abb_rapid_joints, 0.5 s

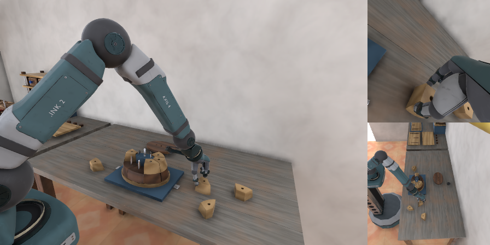R joints 30 36 111 -2 -13, 544 -275 38, -9 -10 -99, 94 -34 -5, 22, tips 15 20 124, 15 70 125, 6 44 67. Torso joints 596. Base. Camera -93 -431 514, 88 33 -34, 36 -93 3
MoveAbsJ [30.3,36.3,111.0,-1.9,-12.9], vmax, fine, tool0;
g_MoveTo 22.4;
Set_thumb [14.7,19.7,124.4];
Set_index [15.2,70.1,125.4];
Set_middle [6.3,44.0,66.6];
Set_torso [595.9];
Set_base [0.0,0.0,0.0];

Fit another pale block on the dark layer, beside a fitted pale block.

MoveAbsJ [29.2,33.0,109.0,7.5,-2.2], vmax, fine, tool0;
g_MoveTo 7.4;
Set_thumb [16.4,35.9,121.3];
Set_index [17.4,53.8,121.6];
Set_middle [6.3,44.4,63.6];
Set_base [0.1,0.0,0.0];
